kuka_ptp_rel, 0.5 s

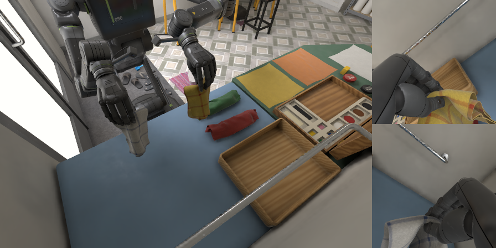R joints 43 12 -13 109 2 -83 19, 608 -210 233, 46 -3 -89, 89 -7 46, 0, tips 15 37 125, 21 51 126, 4 49 126, -13 47 121, -27 49 109. L joints 88 29 -83 102 24 -73 76, 609 50 235, 46 -3 -89, -89 6 -46, 0, tips 16 -37 126, 22 -53 126, 3 -50 127, -13 -47 122, -28 -49 109. Torso joints 266. Base. Camera 974 -228 663, -50 29 -82, 52 85 -2

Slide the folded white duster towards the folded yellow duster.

R: PTP_REL {A1 -0.23, A2 0.27, A3 0.37, A4 0.33, A5 0.38, A6 0.02, A7 -0.10}
L: PTP_REL {A1 0.13, A2 -0.39, A3 -0.05, A4 0.07, A5 -0.07, A6 -0.48, A7 0.08}
SET_base({forward 88.5, left 89.1, turn_left -0.06})
